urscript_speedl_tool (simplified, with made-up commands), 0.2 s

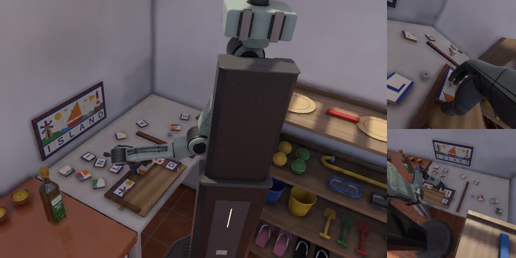R -178 1097 1156, 10 98 17, 47 -20 86, 65, tips 19 15 148, 31 99 150, 8 99 150, -13 48 80. Base. Camera 1145, 5 59 81, 100 -8 0

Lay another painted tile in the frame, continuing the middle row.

speedl(in_tool([0.022, 0.004, -0.080, 0.14, 0.04, -0.08]), a=5)
rq_move(109)
set_thumb([0.000, 0.000, 0.000])
set_index([0.000, 0.000, 0.000])
set_middle([0.000, 0.000, 0.000])
set_ring([0.000, 0.000, 0.000])
set_base([0.000, 0.000, 0.00])
